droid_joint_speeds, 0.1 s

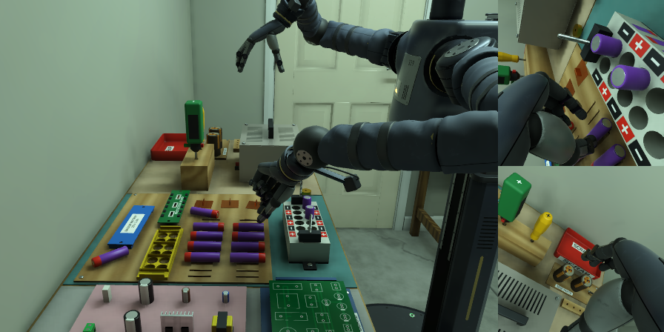R joints 100 47 -71 121 -106 98 -110, 484 -156 287, 0 0 -100, 100 0 0, 96, tips 15 -12 123, 21 106 124, 4 106 125, -13 107 122, -28 104 102. L joints 56 82 -75 120 95 -33 -69, 462 273 45, 50 3 -87, -5 100 1, 12, tips 15 -28 124, 16 -66 126, 7 -43 74, -10 -40 66, -21 -39 59. Torso joints 688. Base. Camera 443 1026 430, 6 -93 -35, -100 -6 1

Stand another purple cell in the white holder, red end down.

[0.00, 0.00, 0.00, 0.00, 0.00, 0.00, 0.00, 0.00, 0.000, 0.000, 0.000, 0.000, 0.000, 0.000, 0.000, 0.000, 0.000, 0.000, 0.000, 0.000, 0.000, 0.000, 0.000, -0.15, -0.08, -0.06, -0.13, 0.09, 0.13, -0.30, 0.89, 0.000, 0.000, 0.000, 0.000, 0.000, 0.000, 0.000, 0.000, 0.000, 0.000, 0.000, 0.000, 0.000, 0.000, 0.000, 0.000, 0.000, 0.000, 0.00]
